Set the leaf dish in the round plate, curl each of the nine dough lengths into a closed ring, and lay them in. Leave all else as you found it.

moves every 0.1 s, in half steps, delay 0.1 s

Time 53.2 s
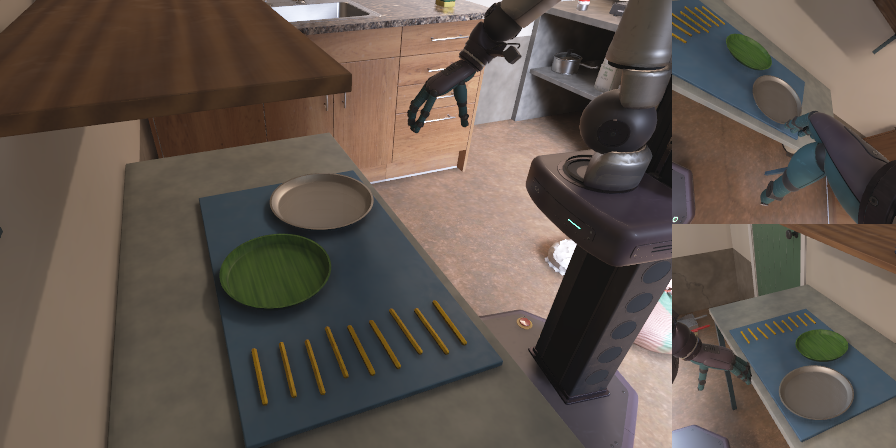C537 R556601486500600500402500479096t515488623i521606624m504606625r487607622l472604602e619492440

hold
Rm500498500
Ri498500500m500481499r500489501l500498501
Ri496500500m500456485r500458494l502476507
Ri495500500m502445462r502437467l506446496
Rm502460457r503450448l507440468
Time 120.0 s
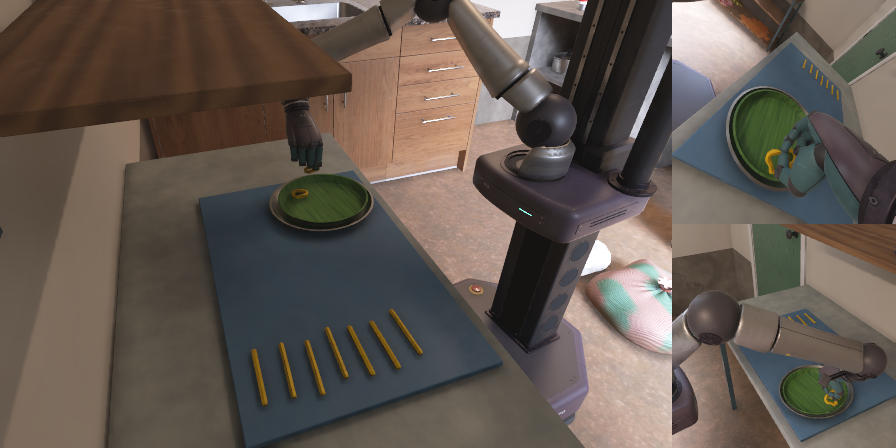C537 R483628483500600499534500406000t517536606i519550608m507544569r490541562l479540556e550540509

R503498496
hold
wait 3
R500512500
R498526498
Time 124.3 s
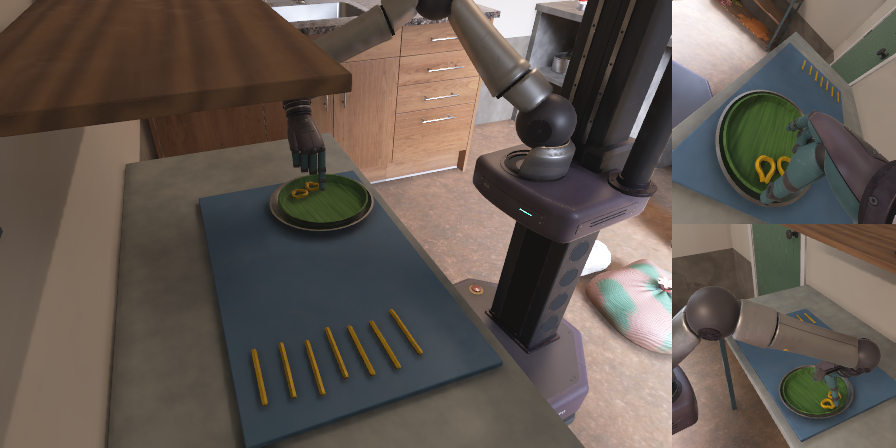C537 R484629478500600499534500406071t515488623i515604624m507544574r490540566l478539560e550539508

R533498406502498500500t500514500i500487500
R543498388t500512500i500489500
R547498376t500514500i500488500
R548498370500498500500t500505500i500497500r500500499
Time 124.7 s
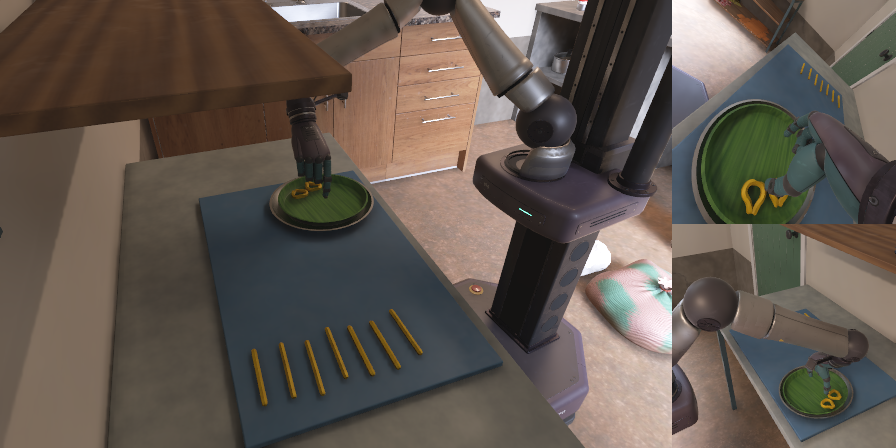C537 R489629466500600500535500406047t515504624i515588625m507544574r490540566l478539560e551535504

R548498370t500508500i500493500m500500498r500501498l501501498
R548500370t500503500i500497500m499500500r500501500l501500500
R547498372498498500500t500503500r500500501
R547500372t500503500i500496500r500500501
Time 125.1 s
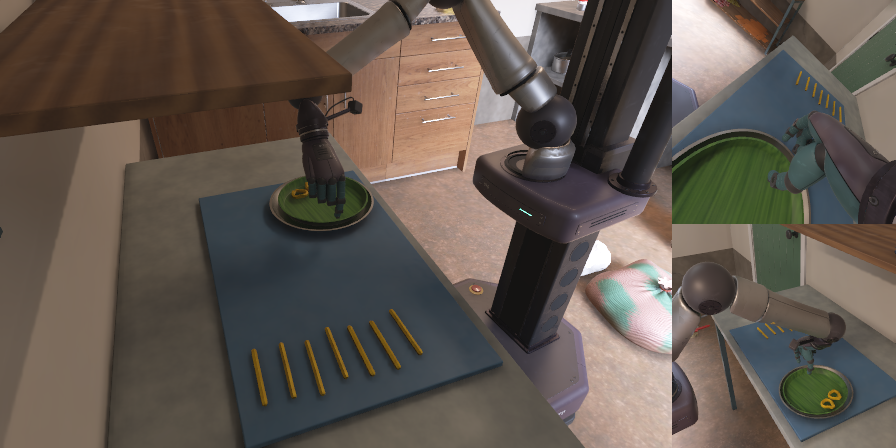C537 R496629444500600501536501407032t515514624i515579626m506544573r490541565l479539559e552531496

R547498372t500499500i500499500
R548498370500498500500t500504500i500495500m501500499r500500499l500500499
R547498372t500499500i500501500m501500500r499500500l500501500
R547500372500498502500t500500501l500501500
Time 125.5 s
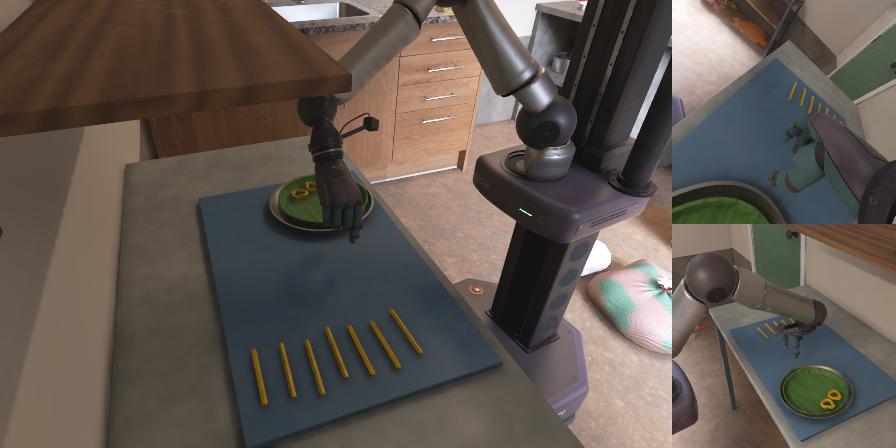C537 R505629420501600501537500407028t515516624i515575626m506544574r490540566l479539559e550529485

R547500372500498502500t500499500l500500501
R547500372l500499500
R547504372498498500500r501500500
R547506372498498500500
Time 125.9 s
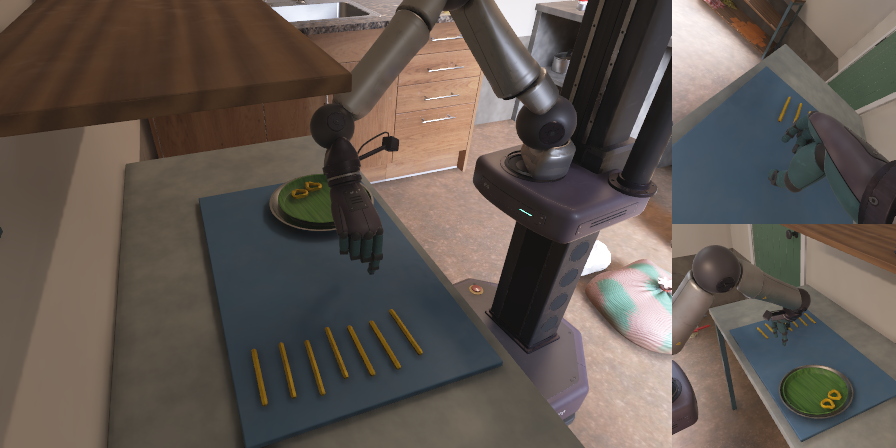C537 R512629399500600501538501408030t515516624i515578626m507544574r489540566l478539560e548529475

R547512374
R546518380500498500500
R538526403
R527530430
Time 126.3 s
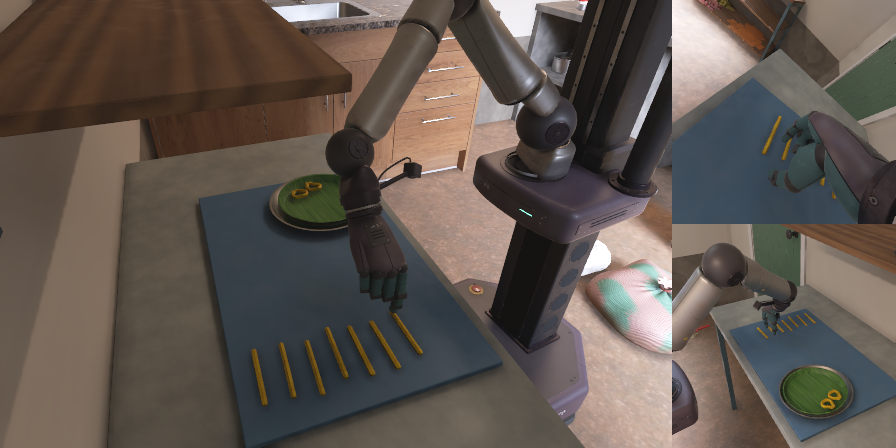C537 R520632378501600501539501408030t515516624i515578626m507544574r490540566l479539560e545533462

R515526462
R507520485
R503512496
hold
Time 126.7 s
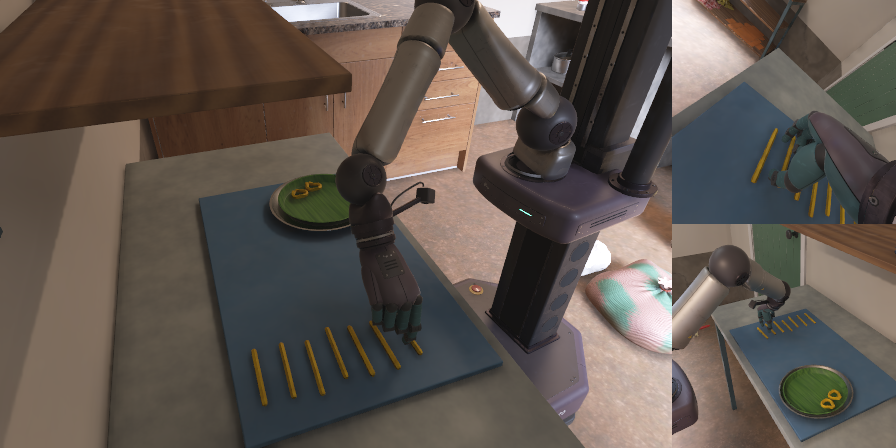C537 R522636371501600501539501408030t515516624i515578626m507544574r490540566l479539560e544535458

hold
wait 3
R501498504
R499498506
hold
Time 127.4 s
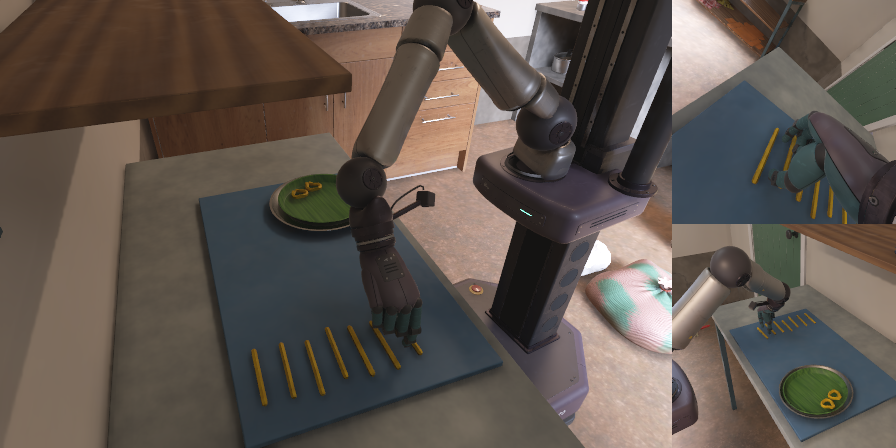C537 R522637371500600501539501408030t515516624i515578626m507544574r490540566l479539560e543535458

hold
hold
hold
R502504502t500488500i500512500
R502510500t500485500i500515500
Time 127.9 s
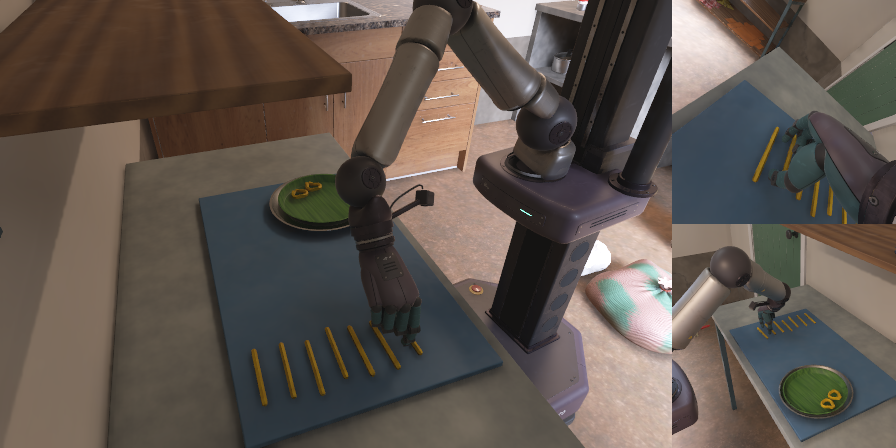C537 R522636371500600501539501408031t515515624i515578626m507544574r490540566l479539560e543535459

R504514503498502502500
R508512503
R513508506
R521502510500500500500
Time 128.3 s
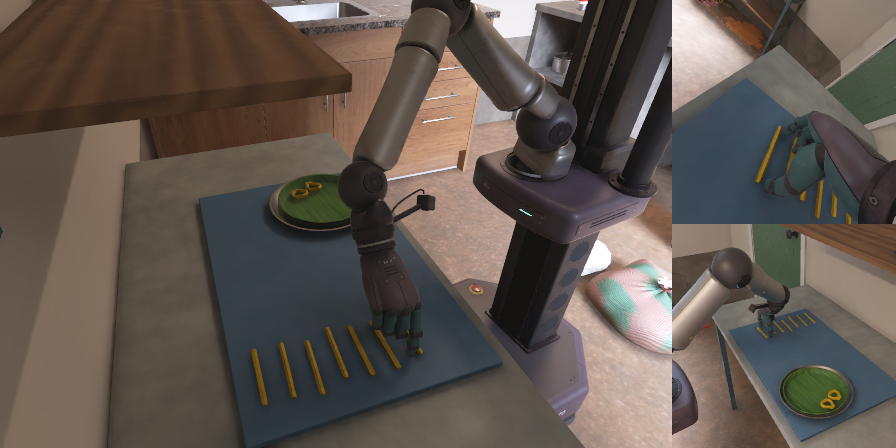C537 R523639371500600500538500408052t515501624i515592626m507544574r490540566l479539560e543536459

R526500513e512486502
R530498514
R528498513
R525500511
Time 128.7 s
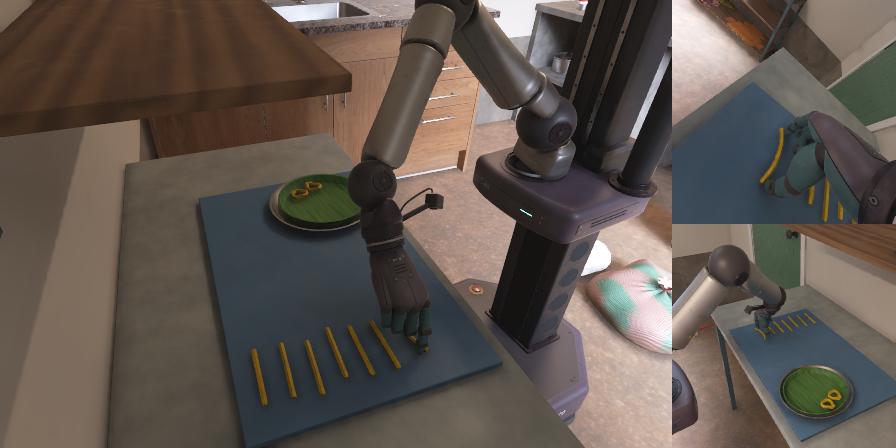C537 R527639373500600500539500408053t515500624i515593626m507544574r490540566l479539560e544534460

hold
R507498505
hold
hold
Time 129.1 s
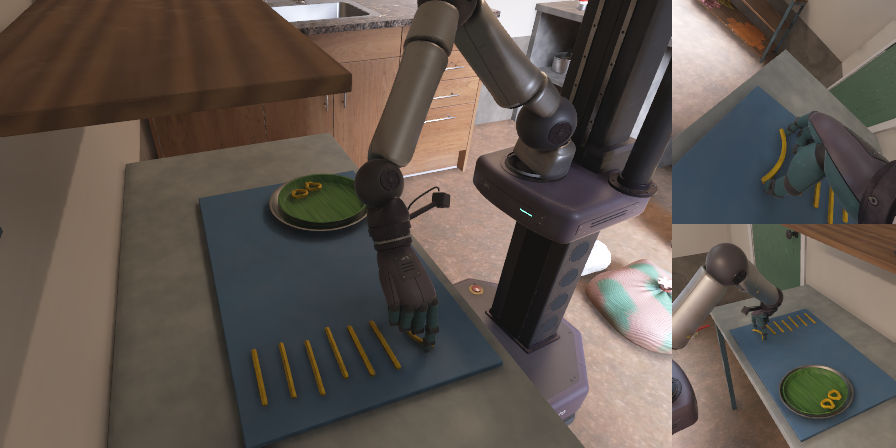C537 R529639374500600500539500408053t515500624i515593626m507544574r490540566l479539560e545533460

hold
R511500506t501507500i500495500
R521498510t501513500i500489500
R528498511t500513500i500489500
R528498511t500512500i500489500
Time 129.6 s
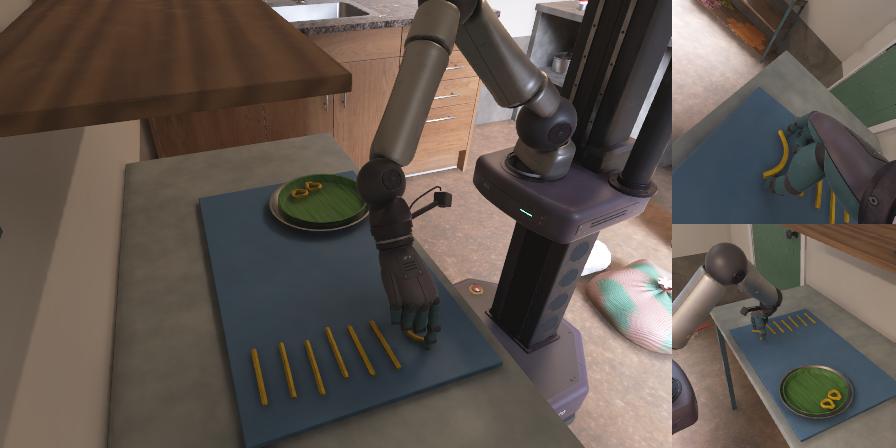C537 R530639374500600500539500408044t515507624i515588626m507544574r490540566l479539560e546532461

R525498511t500510500i500488500
R519498509t500509500i500488500
R515498509t500508500i500487500
Rt500509500i500494500
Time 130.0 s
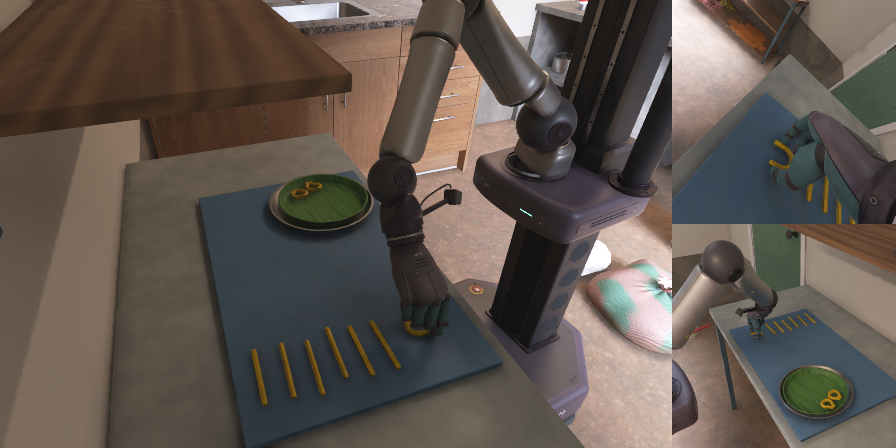C537 R534639376500600500539500408023t515520624i515572626m507544574r490540566l479539560e547531462

Rt500509500i500494500
Rt500499500
Rt500499499i500495499m500500499r500500499l500501499
Rt500499499i500495499
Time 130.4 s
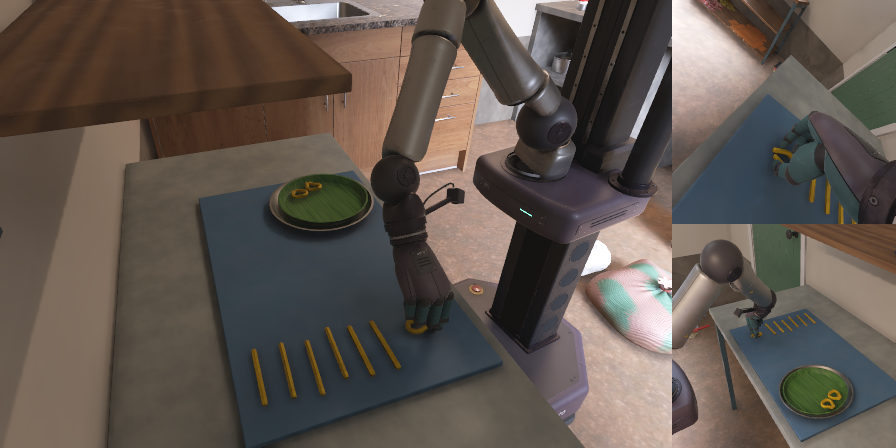C537 R535639376500600500539500408010t515529624i515564626m507544574r490540566l479539560e548530463

Rt500501500
Ri500498500m499500499r500500499
hold
Rm500500499
Rt500501500i500499500
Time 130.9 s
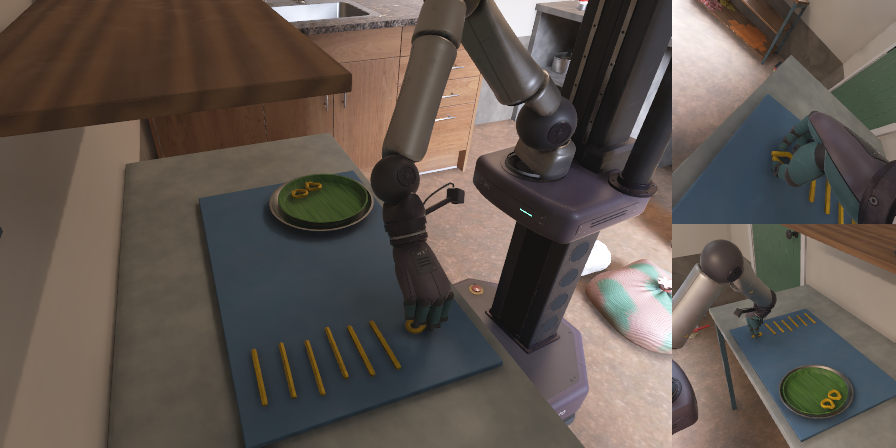C537 R535639376500600500539500408008t515529624i516559625m507544572r491540565l478540559e548530463

hold
Rt500502500
Ri500499500
hold
Rt500501500i500499500
Ri500499500
hold
Rt500501500i500499500
hold
Ri500499500m500500501
Rt500501500
R502494502t500499500i500502500
R504486503t499490501i499513501r500500501
R502482500500522500500t500481500i499524500m500500501l501499501
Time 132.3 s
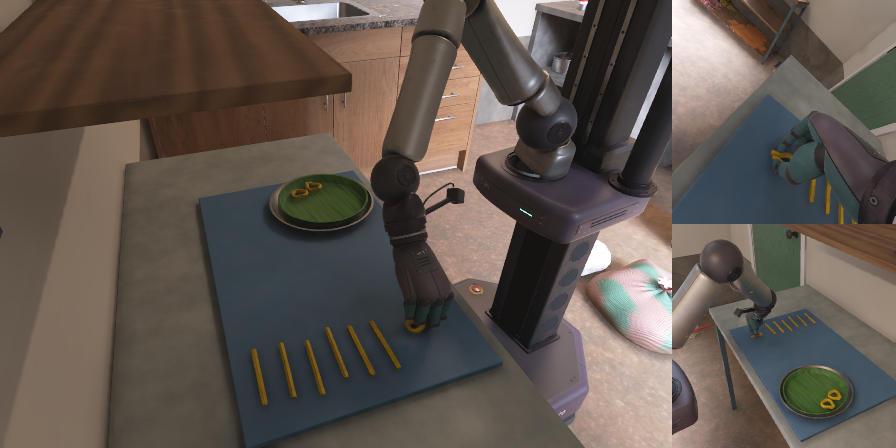C537 R535639376500600500539500408006t515530624i516557625m507544573r491540565l478540559e548530463

R498482498500564500500t500480500i499525500
R492488497500598500500l500500501
R490492498500612500500
R488496498500610502500
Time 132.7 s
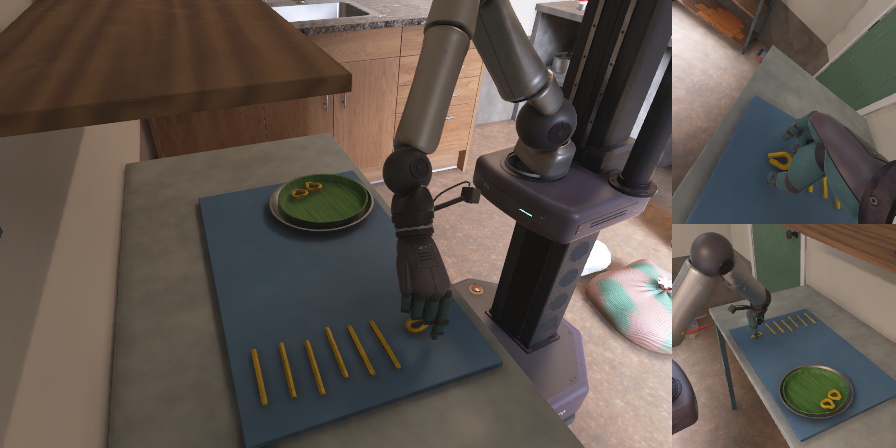C537 R535636376501600501504501400040t515509625i515585626m507544574r491540566l479539560e558522460

R490498498500594502500
R492498499500574502500
R496498499500558502500
R498498502500550502500
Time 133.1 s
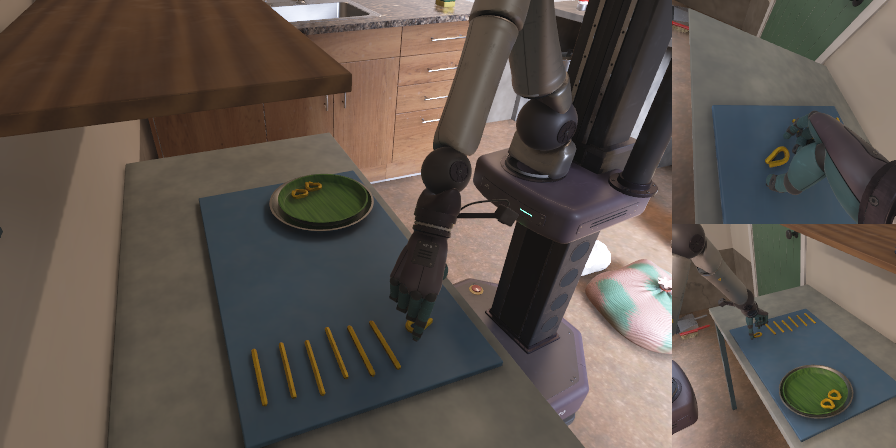C537 R533636375501600501453501412042t515508625i515586626m507544574r491540566l478539560e574516448

R498498502500548502500
R498500502500548502500
R498502502500548502500
R500504500500550502500e621526406
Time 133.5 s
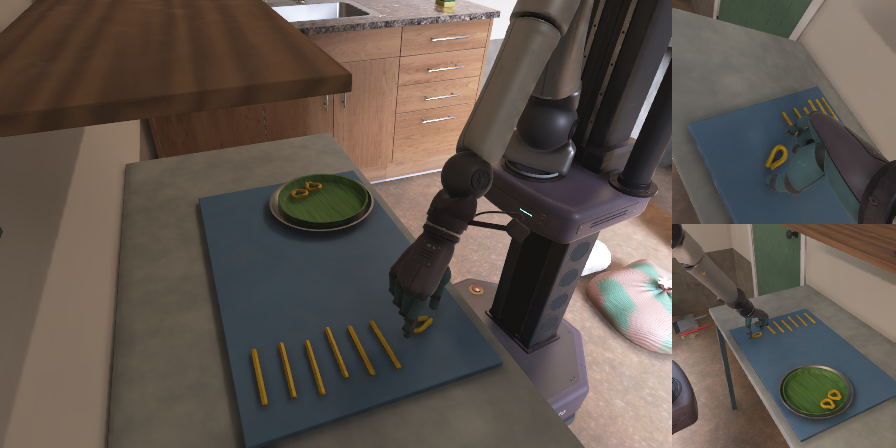C537 R533637375501600500433501426042t515508625i515586626m507544574r491540566l478539560e585515438

R500504502500550502500
R500504502502552502500
R500504502500542502500e605550425
R500504500500526502500
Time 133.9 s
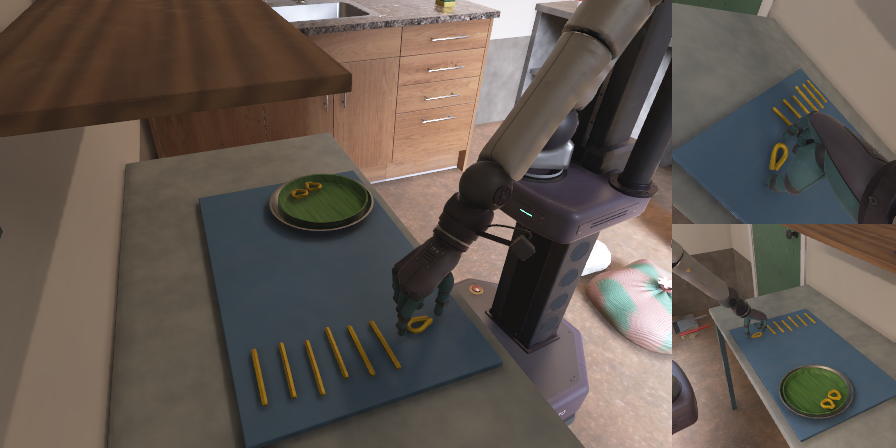C537 R533638376501600500415501448042t515508625i515586626m507544574r491540566l478539560e605520423

hold
hold
hold
hold
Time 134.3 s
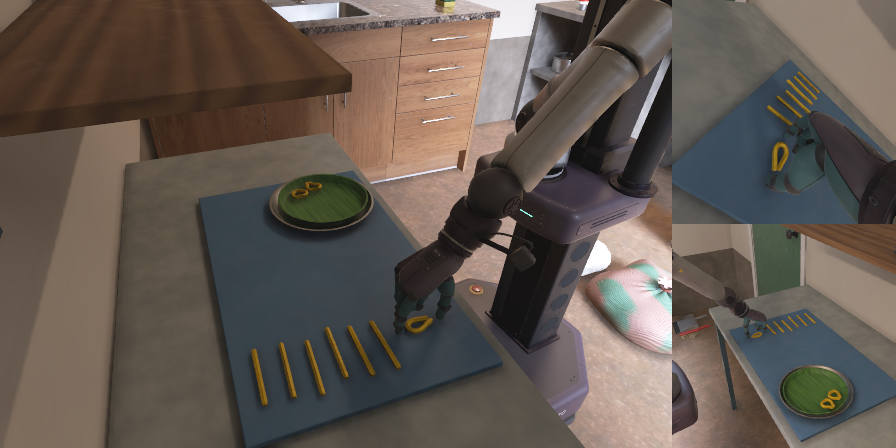C537 R533639375500600500409500458042t515508625i515586626m507544574r491540566l478539560e613525418

R502500502t500508500i500495500
R501500504t500512500i500490500
R501500506500502500500t500512500i500490500
R501498508t500510500i500488500
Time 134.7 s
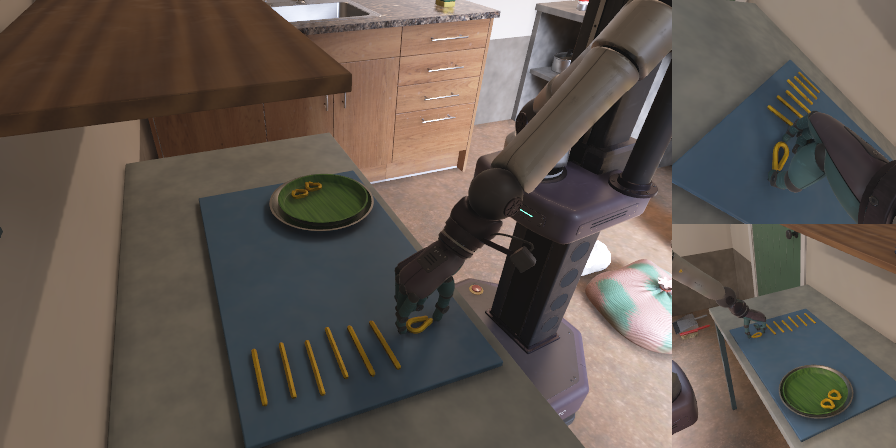C537 R533639375500600500409500458030t515516625i515579626m507544574r491540566l478539560e613525417

Rt500507500i500493500
Rt500503500i500494500
Rt500500499i500495499
Rt501503499i501493499m500500499r500500499l500500499
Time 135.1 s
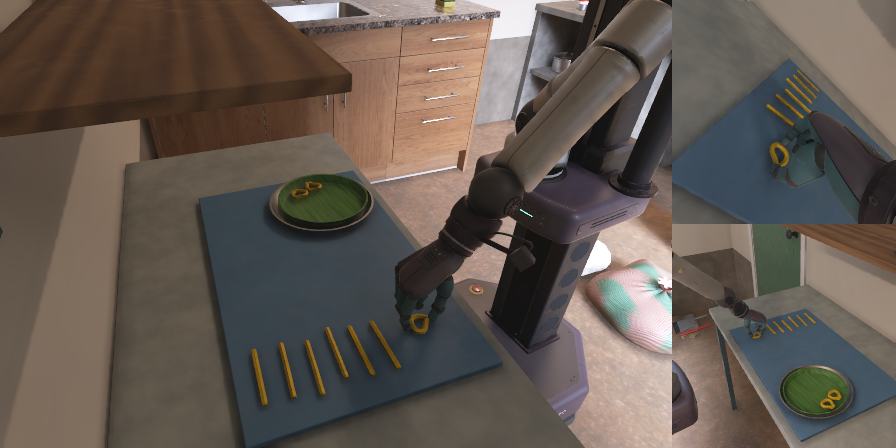C537 R533639376500600500409500459019t515523625i515570626m507544574r491540566l478539560e613525417

Rm500500498r499500498l500500498
Rt500503500m500500497l501500498
Rr500500498l501500498
hold
hold
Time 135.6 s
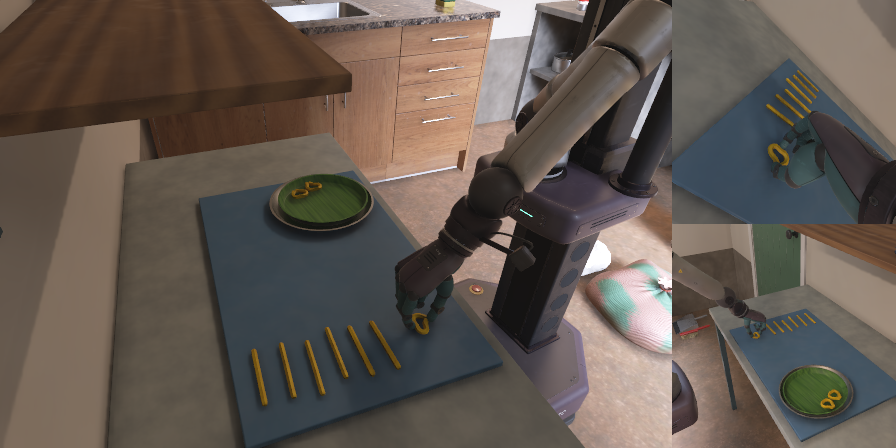C537 R533639376500600500409500459013t515526624i516564625m507544571r490540563l479539557e613525417

hold
R502496502t500499500i499501500m500500501r500500501
R502492502t500493501i499509501m500500502r500500502l500500501
R502486502t500486500i499517500l500500502
R502482502t500485500i500517500m499500502r500500502
R502484502l500500502
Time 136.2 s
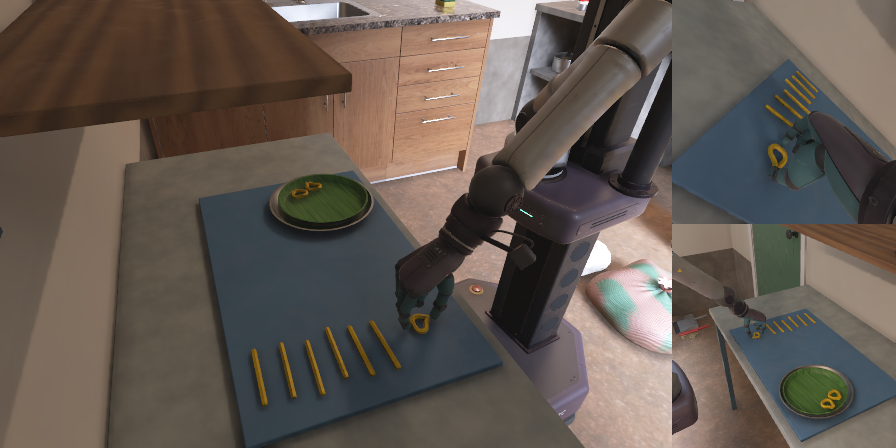C537 R533638376500600500409500459029t515516625i515577626m507544573r490540565l479539558e614525418

hold
Rm500500501
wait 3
Ri500502500
Rt500495501i500507501
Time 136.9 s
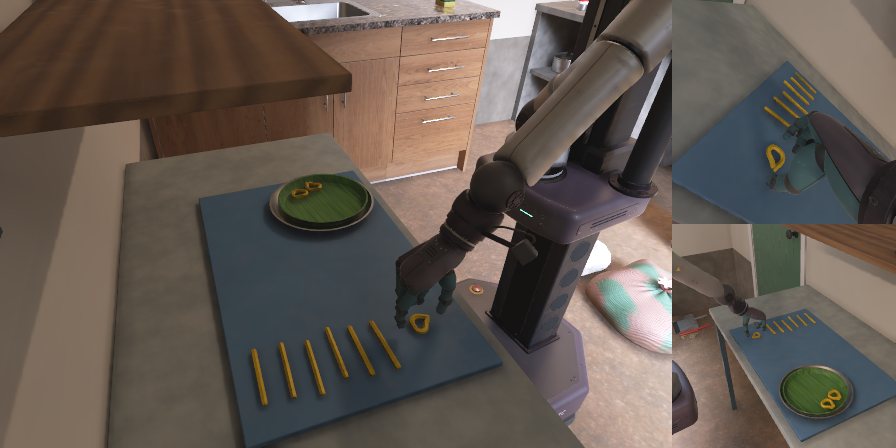C537 R533636376500600500409500459040t515509624i515584625m506544574r490540566l479539560e615524419

Rt500488500i500514500
Rt500483499i500517498
Rt500485498i500514498
Rt500490498
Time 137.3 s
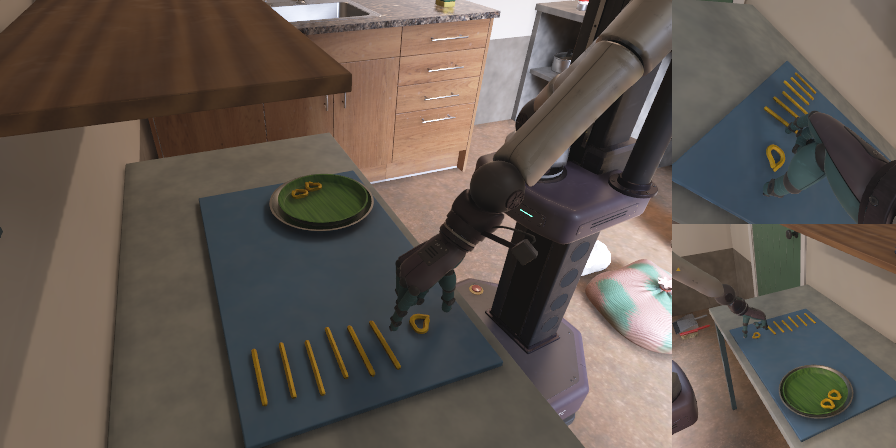C537 R533636376500600500409500459067t515492624i515603624m506544574r490540566l479539560e615524419

hold
hold
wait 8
R496500501t500516501i500489501
R493502503t500517500i500488501
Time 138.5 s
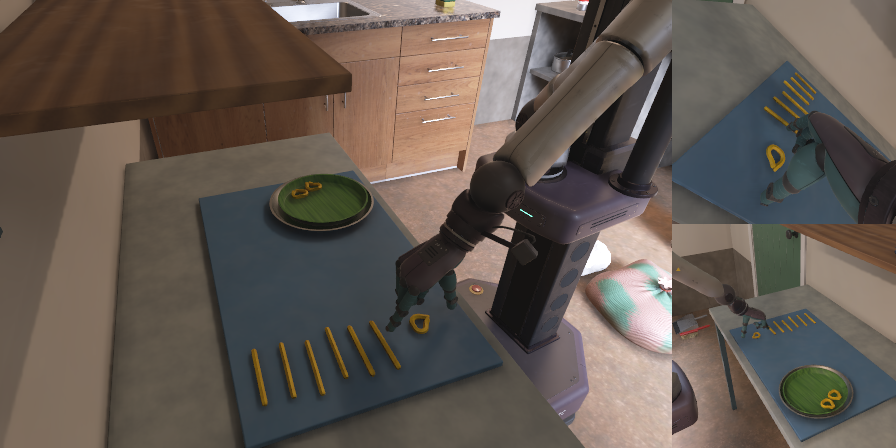C537 R533636376500600500409500459071t515487623i515604624m506544574r490540566l479539560e615524419

R489502502t500514497i500488499
R489504502t500510492i500489489
R489504502t501512484i501487482
R491508503t501510486i501489485
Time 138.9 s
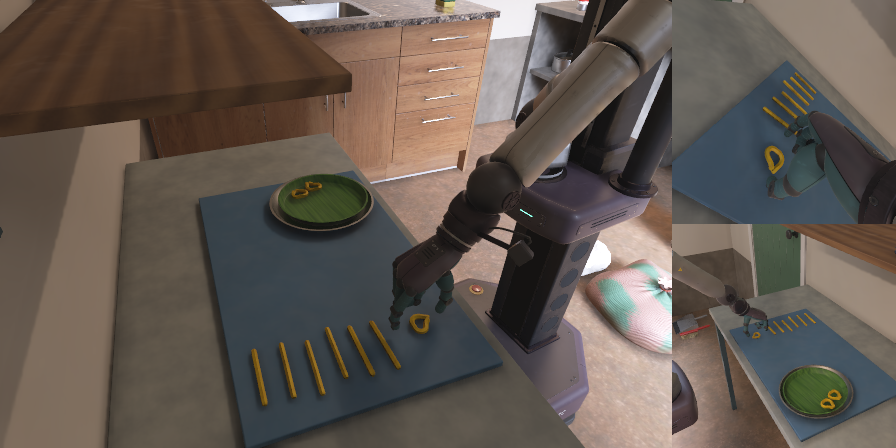C537 R531637376500600500409500459044t515507620i515587622m506544574r490540566l479539560e613524418

R493510503t501511491i502490493
R495512503t501510497i502490499
R495514503t501512499i501488500
R498516502
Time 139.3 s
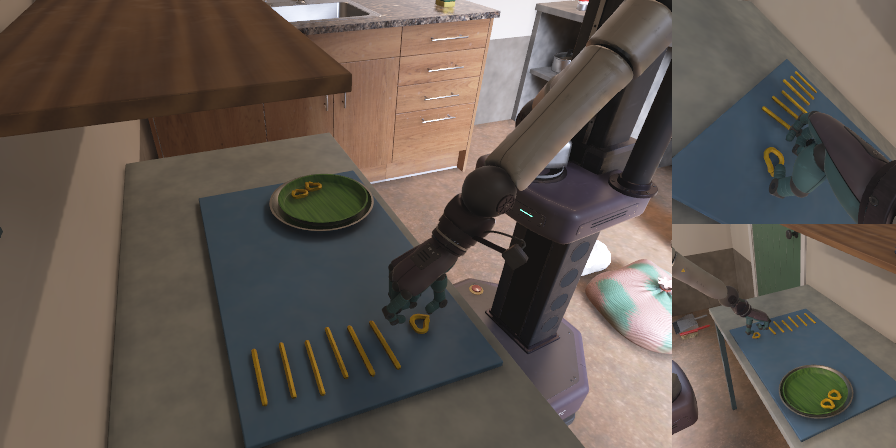C537 R530638376500600500409500459022t517521607i517572608m506544574r490540566l479539560e611525417

R500518502i500495500
R502518502t500503500i500496500
R502516502t499495500i500497499l500500499
R502514502t500498499i501494498m500500497r500500498l500500498
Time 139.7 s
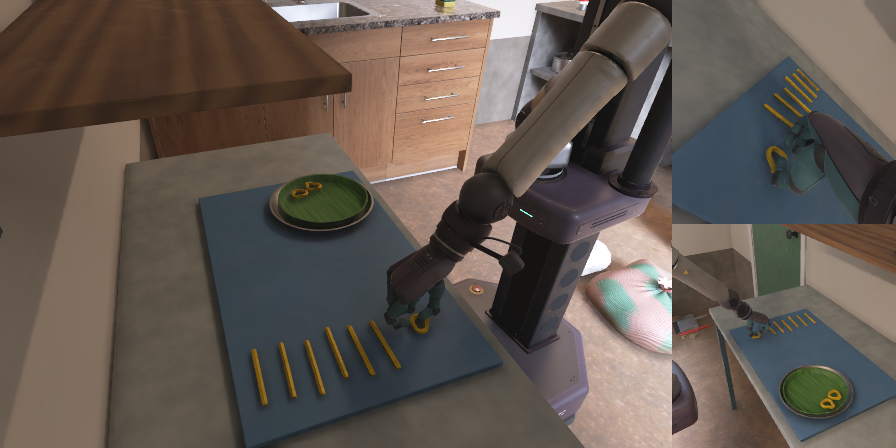C537 R530641376500600500409500459009t517530607i518563608m506543574r490540566l479539560e608526416

Rt500502500i500499500m501500500r500500501l501500500
Rm500500501l500500501
Rt501503501l500500501
Rt501500500i501497499m499500500r499500500
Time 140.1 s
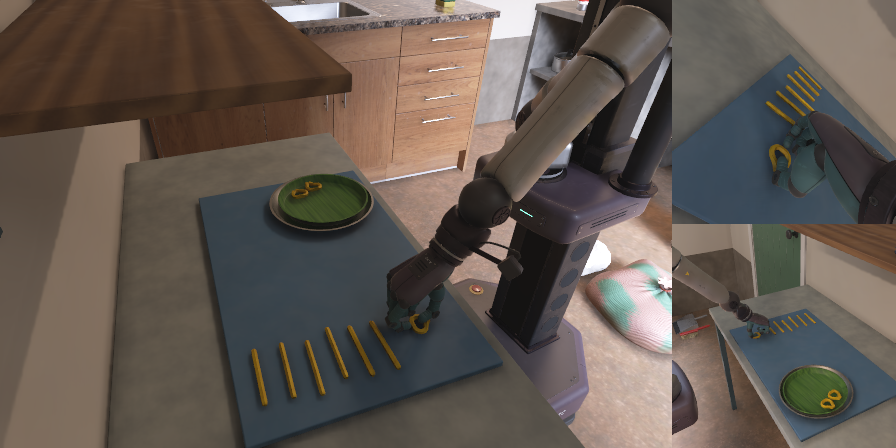C537 R530643376500600500409500459007t517531606i518561608m507543574r490540566l479539559e607526416

R500500502t501501500i500501500m500500501
Ri500501500
Rt500504500i500495500
Rt500505500i500495500
Ri501495500
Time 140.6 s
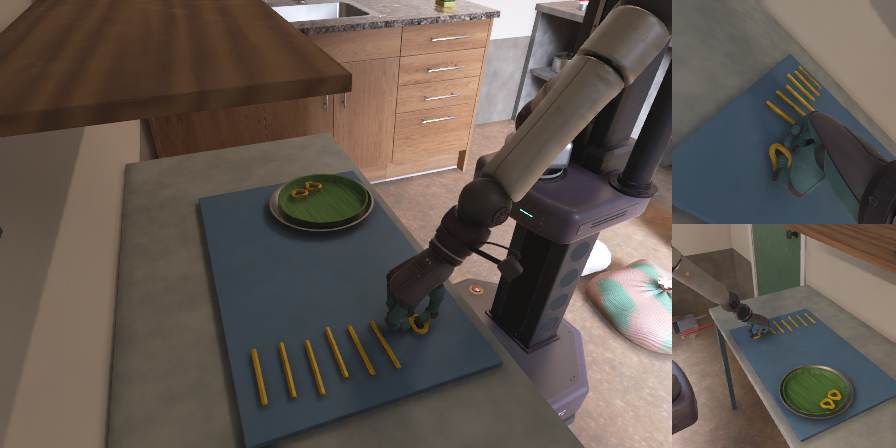C537 R530643376500600500409500459002t518533606i518559608m506543575r490540566l478539560e607526416

Ri501495500
Ri501495500
Rt500497500i500495499
Ri500495499m500500499
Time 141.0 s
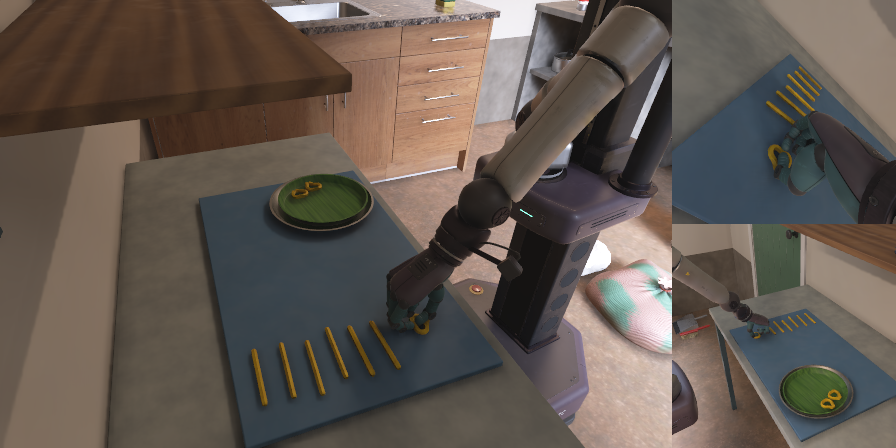C537 R530643376500600500409500459000t518536606i519554608m506543575r490540566l478539560e607526416

Ri501495499
Rt500501500i500499500
Rt500503499i500499498m500500499r500500498l501500499
R502488502500498502500t500504499i500499498m500500497l501500497
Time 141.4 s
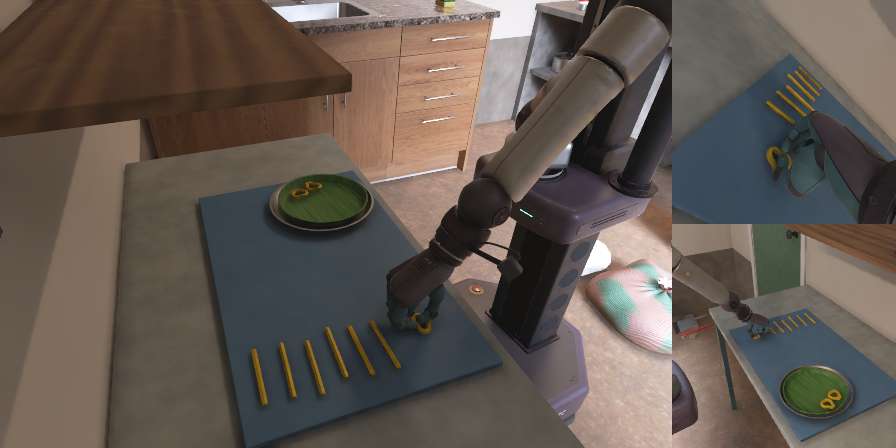C537 R530643376500600500409500459000t517533606i520550608m506543574r490540566l478539560e607526416

R502466502500492502500r500500497
R496444511500480500500m500500497r500501498
R485426526500468498500r500501498l500501499
R474428540500462498500
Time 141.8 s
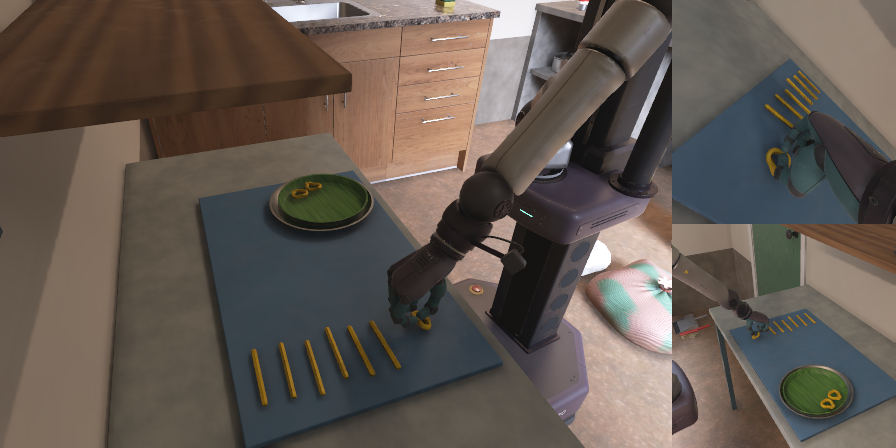C537 R530639376500600500411500455000t517535606i519551607m506543571r490540563l479539557e607523419

R467440549498460500500l500500499
R466458555498464502500
R465470557500466502500m500500499e422474606
R465478557500468502500e433486590
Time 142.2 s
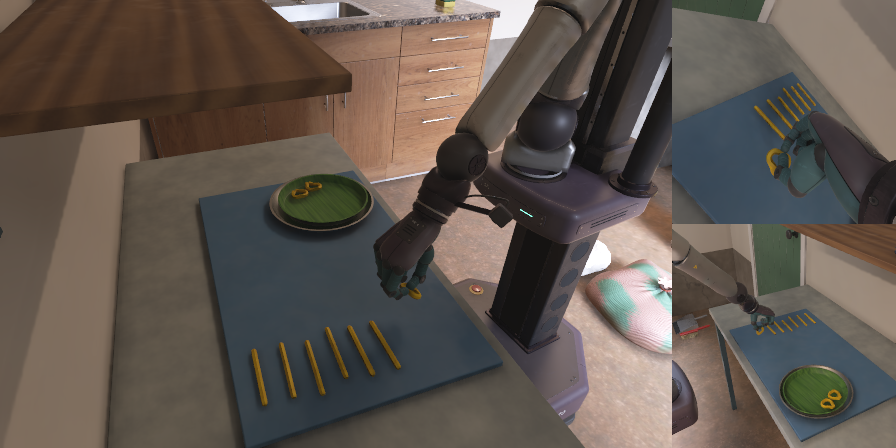C537 R524629384500600500424500435000t517535606i519551607m507543570r490541562l478540556e590513444

R464486554500470500500e441492579
R461490560500468500500e444498575
R455494571500462500500e444504573
R449496582498456500500e444508571
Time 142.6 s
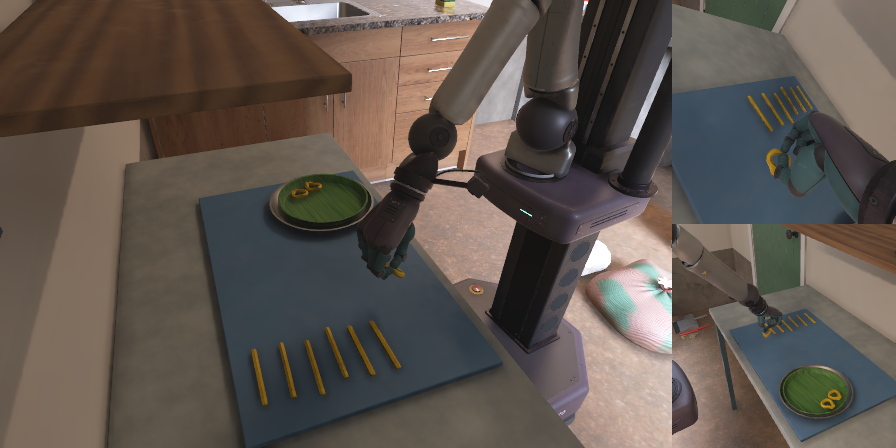C537 R518627393500600501437500422000t517536606i519551607m507543569r490541562l478540556e580512456

R443496589498452500500e444512565
R441496591498452500500
R441498593500452500500
R441500591500452500500
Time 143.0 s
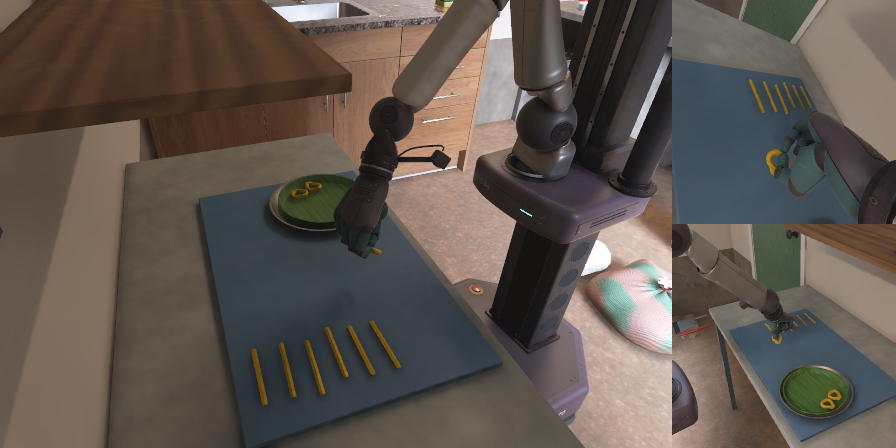C537 R509626407500600500460500408000t517536606i519551607m507543569r490541562l478540556e571514466

R441500591500450500500
R443500591500450500500
R443500591500450500500
R443500591500452500500
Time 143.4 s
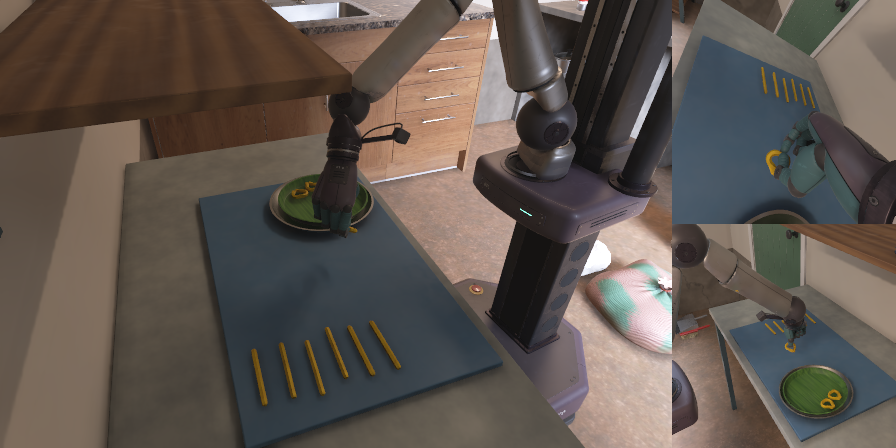C537 R500627420500600500484500401000t517536606i519551607m507543569r490541562l478540556e564517471

R443500591500452500500
R443500591500452500500
R443500591500452500500
R441498593500456500500
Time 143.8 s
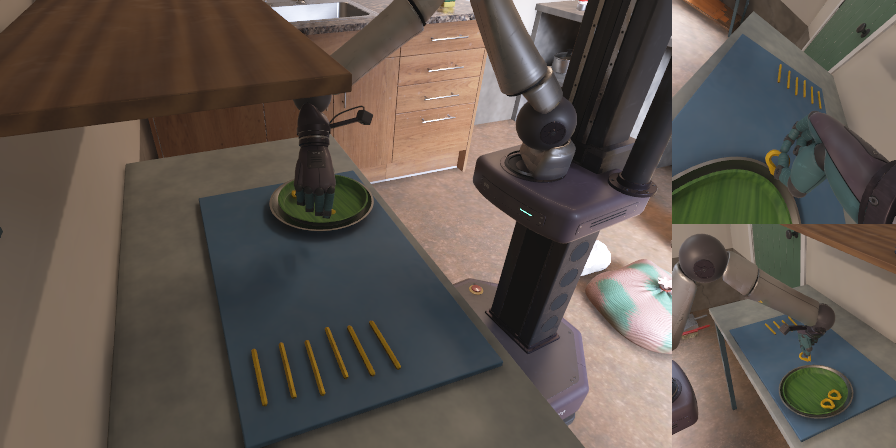C537 R491627435500600500512500401000t517536606i519551607m507543569r490541562l478540556e554524477

R438498598500466500500e442558526
R437500600500478500500
R445502590
R457506569
